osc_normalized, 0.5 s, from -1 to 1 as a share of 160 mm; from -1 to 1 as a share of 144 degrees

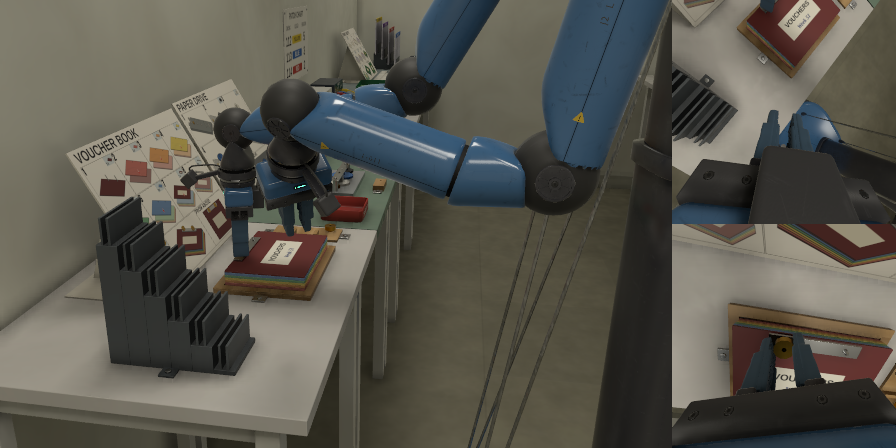R 559 -257 61, 0 0 -100, 14 -99 0, 24. L 446 -18 194, 0 -53 -85, -94 -28 18, 16. Base. Camera 415 933 533, -3 -94 -34, -100 3 0

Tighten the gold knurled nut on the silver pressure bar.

[0.000, 0.000, 0.000, 0.000, 0.000, 0.035, 0.17, 0.000, 0.000, 0.000, 0.000, 0.000, 0.000, 0.67, 0.000, 0.000, 0.000]
